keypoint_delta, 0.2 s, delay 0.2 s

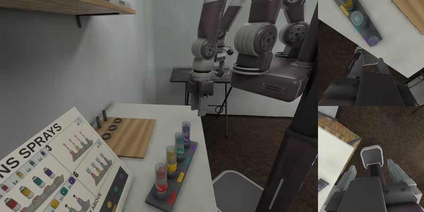R 337 265 975, 0 100 0, 80 0 60, 94. L 142 293 553, -1 100 0, -30 0 95, 43. Base. Camera 1284, -1 44 90, 100 3 0

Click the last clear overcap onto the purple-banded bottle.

R499500500499500499499501500 L502498501503500501503500501 B500500500
